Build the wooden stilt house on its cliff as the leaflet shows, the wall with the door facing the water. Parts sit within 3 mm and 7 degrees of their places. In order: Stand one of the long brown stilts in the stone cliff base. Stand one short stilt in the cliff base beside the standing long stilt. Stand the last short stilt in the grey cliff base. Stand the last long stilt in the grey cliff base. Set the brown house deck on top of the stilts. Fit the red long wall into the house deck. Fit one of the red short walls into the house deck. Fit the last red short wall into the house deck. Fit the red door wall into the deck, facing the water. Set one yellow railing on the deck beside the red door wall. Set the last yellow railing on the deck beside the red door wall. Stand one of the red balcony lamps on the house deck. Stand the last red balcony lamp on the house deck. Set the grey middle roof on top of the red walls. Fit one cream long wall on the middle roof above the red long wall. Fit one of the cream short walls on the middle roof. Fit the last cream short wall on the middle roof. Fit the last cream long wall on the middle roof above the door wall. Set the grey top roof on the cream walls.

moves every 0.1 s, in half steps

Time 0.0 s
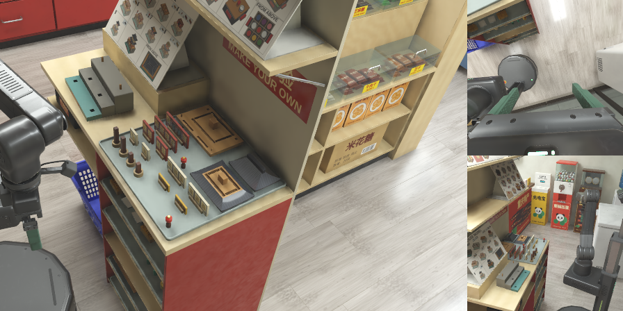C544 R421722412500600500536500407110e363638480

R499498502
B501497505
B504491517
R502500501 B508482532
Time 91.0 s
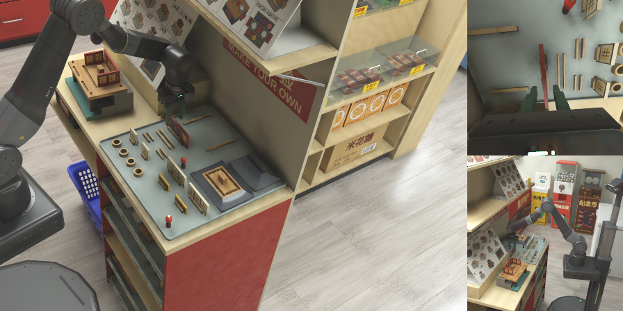C544 R484780572500600500419500442032e423664532

R498534499
R497526497
R497512497
R498502499
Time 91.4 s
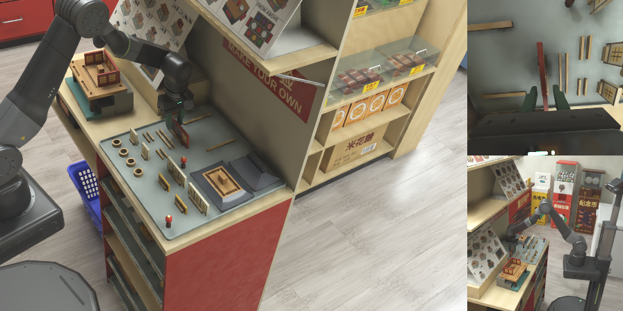C544 R483786572500600500419500442032e424666534

hold
R500498500500500500468
hold
hold
hold
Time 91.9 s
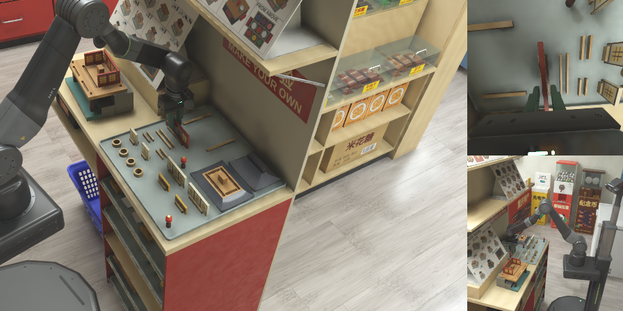C544 R484786572500600500419500442011e425666534

hold
hold
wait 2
R498482499
R498462499
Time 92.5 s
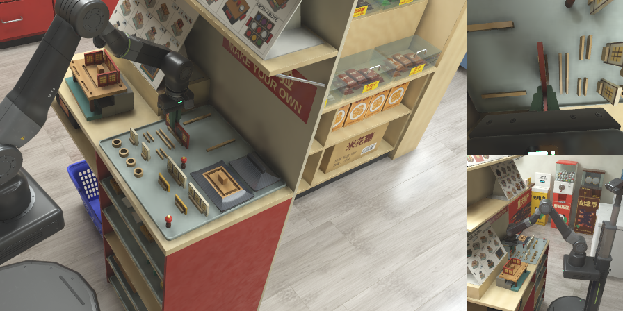C544 R484784572500600500419500442007e424666534

R497438497501502498500
R494418500
R481408507500502500500
R463410512
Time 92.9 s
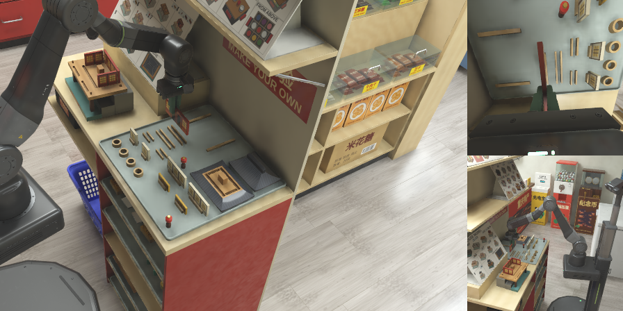C544 R482768573500600501418501443007e418658528

R441426522499502502500
R423446531
R413462535500502500500
R409470537
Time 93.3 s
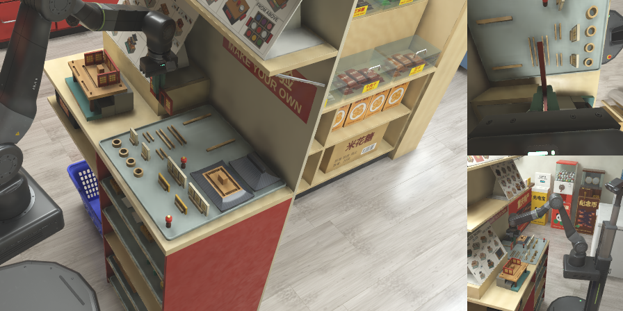C544 R466755579500600500417500444007e406651525

R408472539500502500500
R409474540
R411474544502502501500
R412474545
